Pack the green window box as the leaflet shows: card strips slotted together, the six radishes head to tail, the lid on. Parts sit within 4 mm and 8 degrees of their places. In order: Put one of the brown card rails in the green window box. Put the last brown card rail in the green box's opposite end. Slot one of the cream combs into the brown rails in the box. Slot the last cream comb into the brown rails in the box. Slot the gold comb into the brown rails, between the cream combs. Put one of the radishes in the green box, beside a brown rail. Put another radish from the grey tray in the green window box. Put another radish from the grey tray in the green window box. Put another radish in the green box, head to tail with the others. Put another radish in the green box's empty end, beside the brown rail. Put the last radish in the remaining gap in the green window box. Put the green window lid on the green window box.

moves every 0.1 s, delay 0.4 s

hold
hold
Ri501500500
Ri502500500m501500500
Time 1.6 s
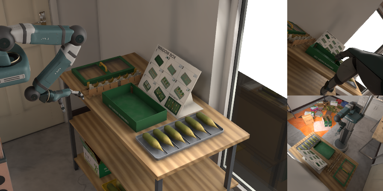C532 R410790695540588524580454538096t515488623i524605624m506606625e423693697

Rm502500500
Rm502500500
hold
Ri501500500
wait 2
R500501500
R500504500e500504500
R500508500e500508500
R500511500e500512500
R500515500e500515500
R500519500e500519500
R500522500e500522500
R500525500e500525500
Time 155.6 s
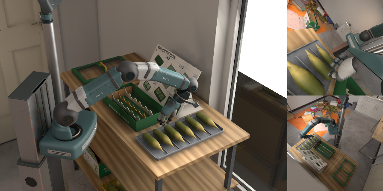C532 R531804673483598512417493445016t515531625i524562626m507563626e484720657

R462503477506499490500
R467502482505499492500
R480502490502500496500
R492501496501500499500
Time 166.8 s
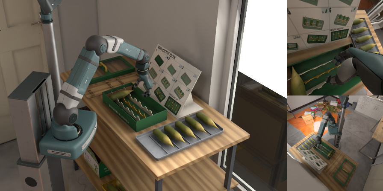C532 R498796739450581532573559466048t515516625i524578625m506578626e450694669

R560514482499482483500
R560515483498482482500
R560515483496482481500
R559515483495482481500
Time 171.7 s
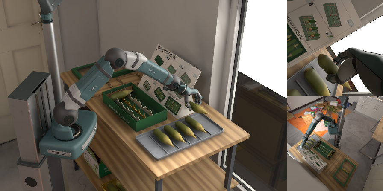C532 R568799704524596488574490566037t515520625i524572625m506573626e470702657

R436496509481471507500
R435497509482470507500
R435498509483468507500
R437502512483465508500
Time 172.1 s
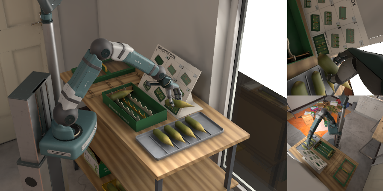C532 R542793704522593472552512584037t515520625i524572625m506573626e455690655

R441508517482463508500
R454519525484464508500
R468528529486467508500
R482523522490478506500
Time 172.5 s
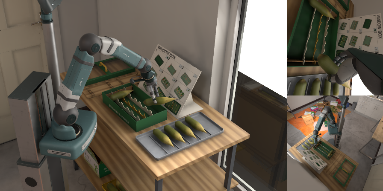C532 R516791706530587460510538592037t515520625i524572625m506573626e444685655

R492512511496490503500
R497503503499497501500
R498502501
R499501502500499500500
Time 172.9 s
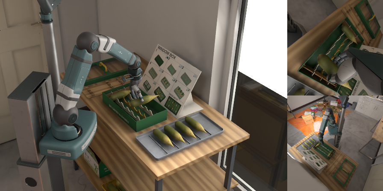C532 R497798715542581459461556573037t515520625i524572625m506573626e442687663

hold
hold
hold
R499510502499500501500
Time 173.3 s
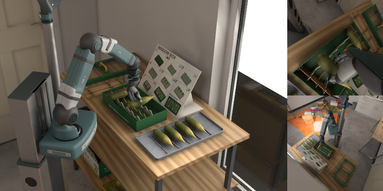C532 R495801718543581460453558567037t515520625i524572625m506573626e444690667

R499520503498500502500
R500526503498500502500
R500526502
R499522501
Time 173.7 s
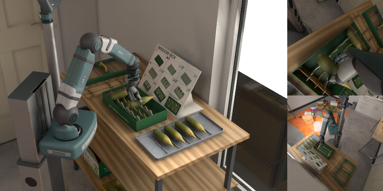C532 R495802718544581460453558566037t515520625i524572625m506573626e444690667

R499516500500500500500
R500512500
R500509499
R500505499
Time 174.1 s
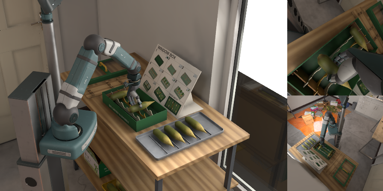C532 R495810719542580458452559565037t515520625i524572625m506573626e448694673

hold
hold
hold
R499500500t500507499i500498500m500496499
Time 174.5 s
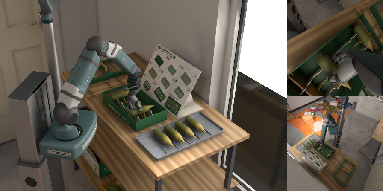C532 R495817719542580458452559565037t515520625i524572625m506573626e450697675

Rt500499500i500499500m500499500
Rt500498500i500502500m500502500
R500499500t500496500i500504500m500504500
Rt500496500i500506500m500505500
Rt500497500m500504499
Rt500499500m500501499
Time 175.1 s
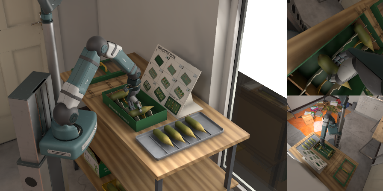C532 R495818719542580458452559565038t515520625i524572626m507573626e450697675

Ri499500500
R499498501
R497495502
R496491503500499500500
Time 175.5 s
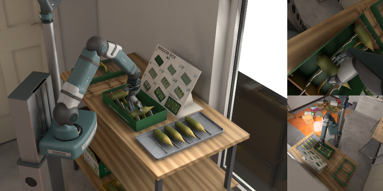C532 R495818719542580458452559565048t515515625i524578626m507578626e450697675

R496488504
R498482503
R501473500
R511468494503508498500
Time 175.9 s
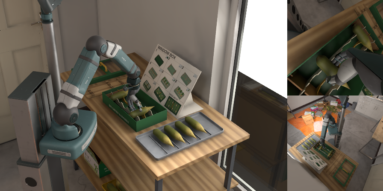C532 R494817720542581458451559565048t515515625i523578626m507578625e449697675

R527468486507521496500
R542475479511532494500
R551484475513537493500
R554493472515540493500
